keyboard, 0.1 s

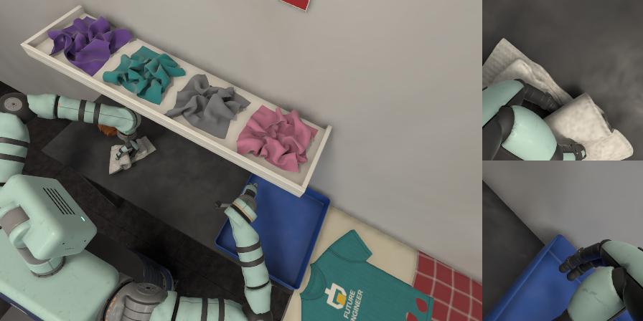R 120 870 296, 4 100 8, 46 -9 88, 68, tips 12 -1 105, 18 79 105, 3 79 105. L -359 944 464, -63 61 -48, -49 -79 -37, 22, tips 13 -22 104, 18 -56 105, 4 -57 105. Base. Camera 1776, 10 89 45, 99 -12 0

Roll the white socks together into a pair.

L> d3 r2 w3 i1 l1 z8 thumb 0 -2 0 index 0 2 0 middle 0 1 0
